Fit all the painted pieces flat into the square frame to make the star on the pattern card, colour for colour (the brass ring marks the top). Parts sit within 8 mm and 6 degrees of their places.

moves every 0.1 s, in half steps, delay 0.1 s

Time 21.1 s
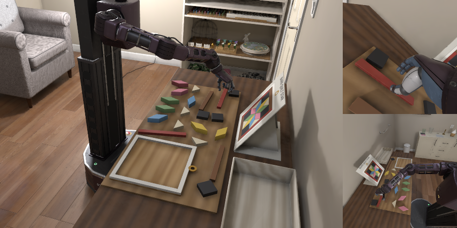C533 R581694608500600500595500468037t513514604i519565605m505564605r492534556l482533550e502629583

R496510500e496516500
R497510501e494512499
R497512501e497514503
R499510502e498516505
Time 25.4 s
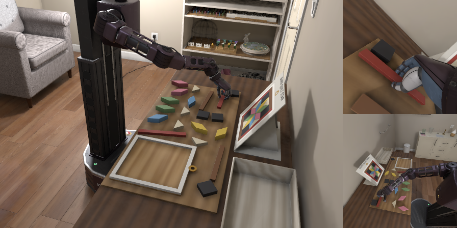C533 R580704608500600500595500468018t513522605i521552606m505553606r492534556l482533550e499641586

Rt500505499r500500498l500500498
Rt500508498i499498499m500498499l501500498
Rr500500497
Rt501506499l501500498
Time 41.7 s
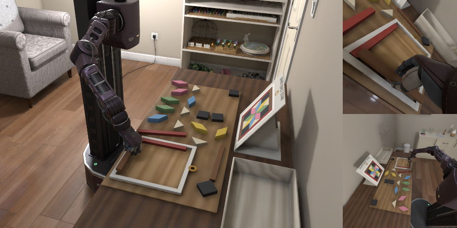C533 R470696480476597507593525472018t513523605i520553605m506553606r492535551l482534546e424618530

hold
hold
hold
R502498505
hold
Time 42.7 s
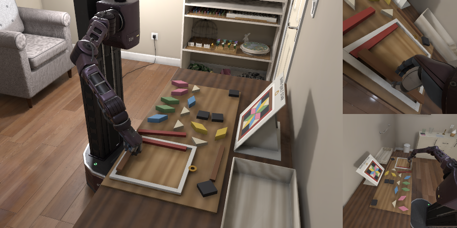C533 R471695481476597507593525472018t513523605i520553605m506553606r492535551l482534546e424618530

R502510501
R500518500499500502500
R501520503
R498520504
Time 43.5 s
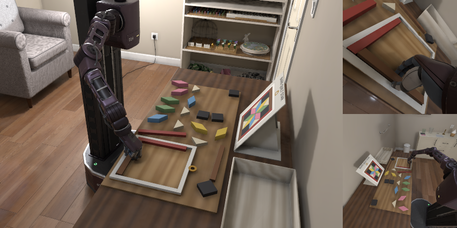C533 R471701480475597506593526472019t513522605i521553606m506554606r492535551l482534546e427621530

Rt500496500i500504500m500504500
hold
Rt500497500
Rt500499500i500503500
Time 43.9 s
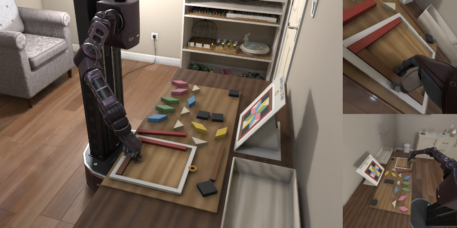C533 R471701481475597506593526472026t513518605i520557605m506557606r492535551l482534546e427621530

hold
Rt500501500
Ri500502500
R496498505
R490498507
R489498506
R491498505
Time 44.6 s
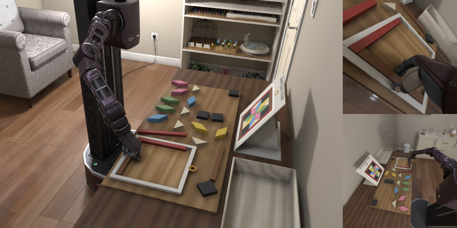C533 R470701481475597506593526472027t513519605i520559605m506557606r492535551l482534546e425621531

R498498504
R504498502i500499500m500500499
hold
Rm500501499r500500501l500500501
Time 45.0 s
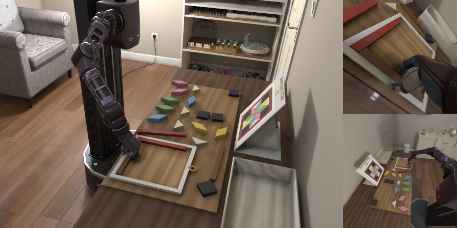C533 R469701481475597506593526472027t513519605i520559605m506558606r492535551l482534546e425621531

Rt500501500r500500502
Rr500499503l500499502
Rl500499502
R501492503m500499500r500499502l501499502
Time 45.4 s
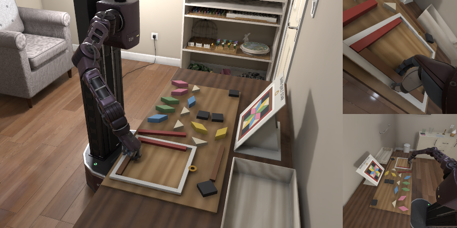C533 R469701481475597506593526472026t513520605i520558605m506559605r492534554l482533548e425621531

R501480503t499501499
R501470503t499498499i500503500m500502500l500500501
R501466503
R507456510501508503500t500498500
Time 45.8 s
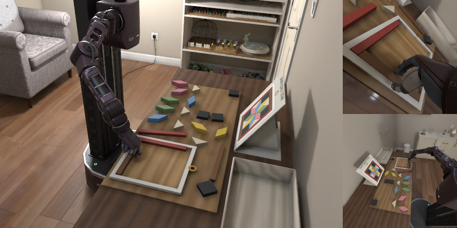C533 R470697481475597506593526472029t512519604i520560605m506560605r492534555l482533550e423618530

R517436525503522508500
R531432543504536511500
R538452552506546511500
R542476557505552509500
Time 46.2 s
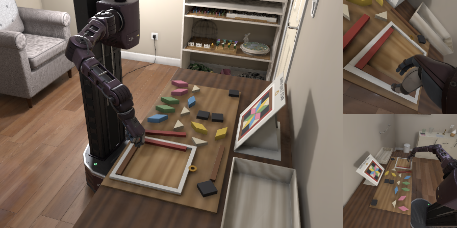C533 R475685488472595515583532454030t512518604i520561605m506561605r492534555l482533550e419612531

R544488557504556506500
R543494559502556501500
R543496561499556497500
R540498562495554496500
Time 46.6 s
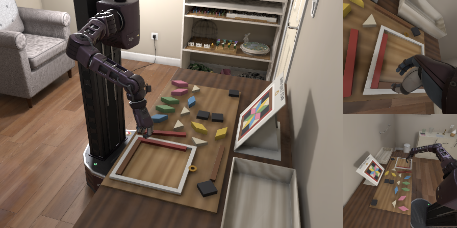C533 R483684500478594526559534426030t512518604i520561605m506561605r492534555l482533550e421610530

R540500562490554493500
R542502563486554492500
R542502563482554492500e538494498
R541508565477554492500e561492497
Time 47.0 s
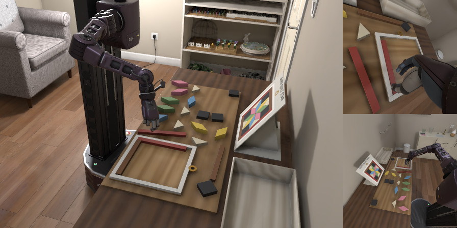C533 R492684512492597522528524407030t512518604i520561605m506561605r492534555l482533550e426610530

R543518566470556493500e584498499
R539530559471550496500e595506504
R529544546475538497500
R518544528482524501500
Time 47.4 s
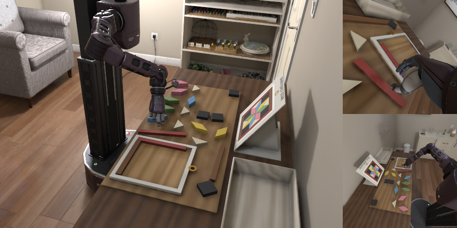C533 R500690523500600504496504400030t512518604i520561605m506561605r492534555l482533550e443611531

R507534514
R502520505
R499508502498500499500
hold
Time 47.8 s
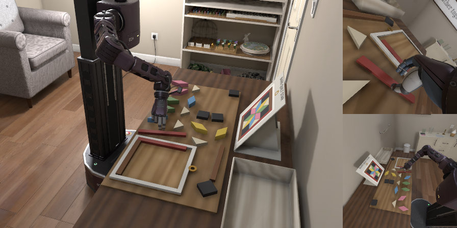C533 R501695525500600500491500400030t512518604i520561605m506561605r492534555l482533550e449614532

hold
R499508502
R498520499501500498500
R500530500
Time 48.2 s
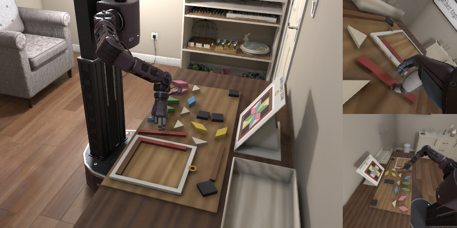C533 R501697524500600500492500400030t512518604i520561605m506561605r492534555l482533550e449615532

R499532502
R501524503
R499516502t500505500i500495500m500496500
R499510502
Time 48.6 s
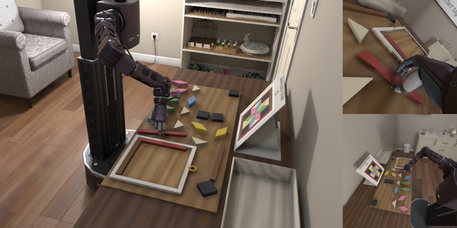C533 R501703524501600500492500400029t513519604i520560605m506560605r492534555l482533550e450618533

R499508502t500505500i500495500m500496500
Rt500504500i499495500m500495500
Rt500504500i500495500
Rt500501500i500497500m500495500
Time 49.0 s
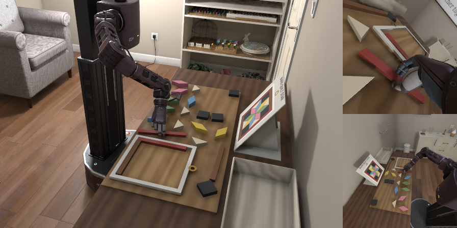C533 R501704524501600500492500400019t512523605i520554606m506555605r492534555l482533550e451619533

Rt500502499i500499499m500499499
R499500502t501505499i499498499r500500499l501501499
Rt501507498i499497499m499499499r500500498l501501498
Rt501506499
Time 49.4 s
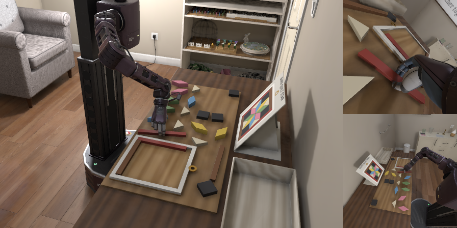C533 R501704524501600500492500400018t513524604i520554605m505555605r492534554l483533548e451619533

Rm500497500r500500498l500500498
hold
R499500502
Rt500505499r500501499l500500499
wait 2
R499492502
R499484502
R499472502e493482497
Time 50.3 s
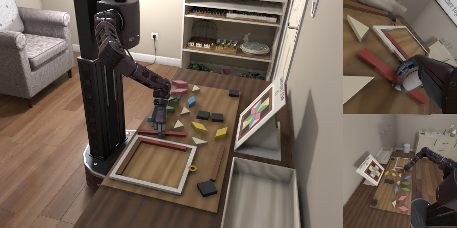C533 R500703524501600500492500400018t512523604i520554605m506554605r492535552l482533546e450618532

R498464499e491474496
R492440490499502502500
R480422476497504501500
R460432453493506501500
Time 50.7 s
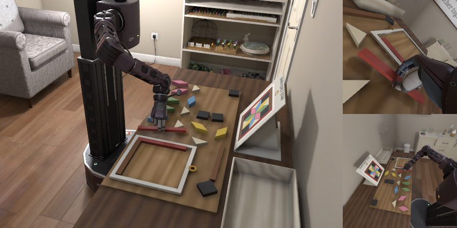C533 R499694523500600500491500400018t512523604i520554605m506554605r492535552l482533546e445612531

R441458431490508502500e433480494
R432480417488508501500e434490496
R431492414488510501500e437498498
R429498415488510501500e440506501
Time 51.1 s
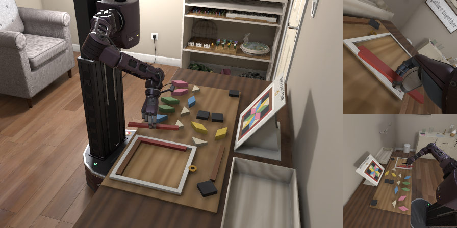C533 R488686508500600493486493401018t512523604i520554605m506554605r492535552l482533546e431610530

R431498416488510503500
R431500416488510503500
R431500416488510503500
R431504414488510503500
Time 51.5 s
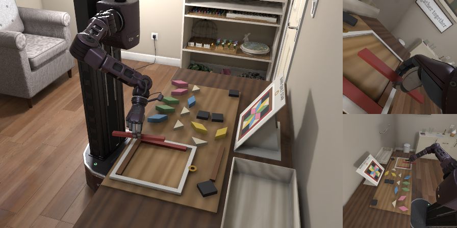C533 R476686492497599487480486403018t512523604i520554605m506554605r492535552l482533546e424611530

R434510417488508503500e473522507
R445518433490508502500
R457524450493506501500
R478524470
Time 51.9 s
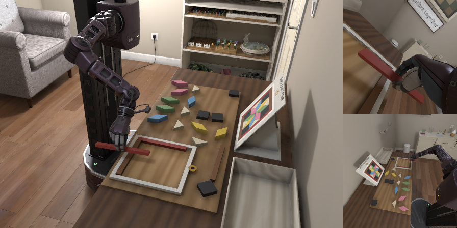C533 R461689474494598479473479406018t512523604i520554605m506554605r492535552l482533546e418615531

R491520487
R496512498497500501500
hold
hold
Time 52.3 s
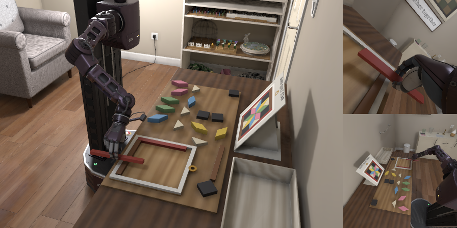C533 R459693471494597478473477407018t512523604i520554605m506554605r492535552l482533546e420616531

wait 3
R502498501
hold
hold
R501498503
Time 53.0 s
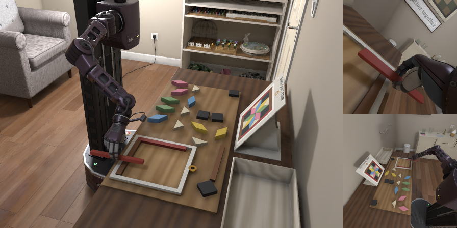C533 R459693471494597478473477407018t512523604i520554605m506554605r492535552l482533546e420616531

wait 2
Rt501505499i500498500m499497499r499500499 B504500500
B515499500
B530497500
B543496500
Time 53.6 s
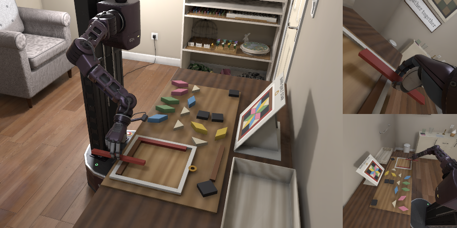C533 R464692468494597477473477407018t513523604i520554606m505554605r491534551l482533546e425616527

B552495500
B555495499
B552495499
B545496500
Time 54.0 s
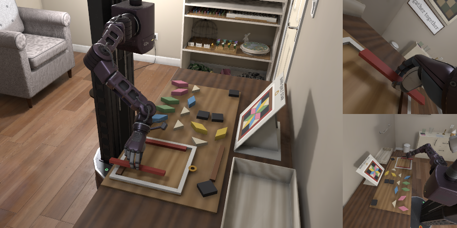C533 R484693455493597478473477407018t513523604i520554606m505554605r491534551l482533546e444616515

B532497500
B516499500
hold
hold
